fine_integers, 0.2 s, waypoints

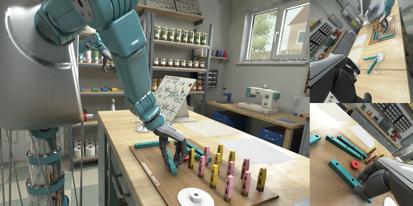R 289 -475 30, 1 0 -100, 88 -47 1, 10, tips 16 36 126, 22 62 128, 3 61 129. L 382 172 276, 0 0 -100, -49 87 0, 36, tips 15 -12 112, 15 -82 113, 6 -44 74. Base. Camera -95 -855 316, 62 76 -19, 78 -62 5
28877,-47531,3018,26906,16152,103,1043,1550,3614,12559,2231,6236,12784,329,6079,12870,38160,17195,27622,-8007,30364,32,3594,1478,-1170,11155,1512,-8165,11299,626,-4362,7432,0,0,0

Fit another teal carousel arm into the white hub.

28836,-47584,3079,26929,16153,85,0,1532,5467,11940,2148,5497,12538,389,5122,12514,38184,17164,27623,-8007,30365,38,3592,1450,-1134,11208,1486,-8172,11330,626,-4366,7468,-13,-15,-2
